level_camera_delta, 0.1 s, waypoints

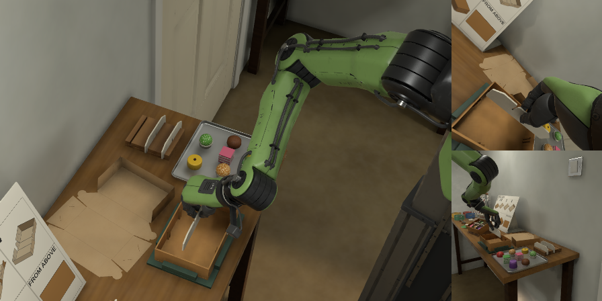R 43 1164 856, 4 97 25, -92 -6 39, 0, tips 16 40 125, 24 54 125, 6 55 125, -10 42 57. Base. Camera 2074, 6 75 66, 100 -8 0

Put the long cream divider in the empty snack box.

R500510499498499498500t501508497i499495498m500496498r500500500 B500500500
